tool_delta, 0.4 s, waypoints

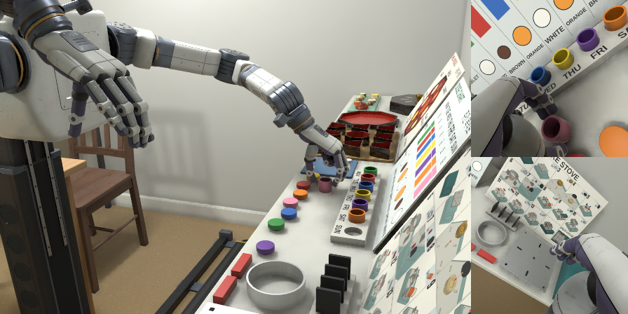R -180 157 576, 0 100 0, 92 0 -38, 96, tips 15 -12 123, 21 106 124, 4 106 125, -13 107 122, -28 104 102. L 202 427 1020, 0 100 0, -92 0 39, 39, tips 15 -19 124, 24 -74 125, 6 -73 125, -10 -40 66, -21 -39 59. Base. Camera 459, -2 33 94, 100 5 0

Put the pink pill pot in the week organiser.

R500500500 L500500503500500500493t500492500i500504500m500504500r500500499l500500500 B500500500
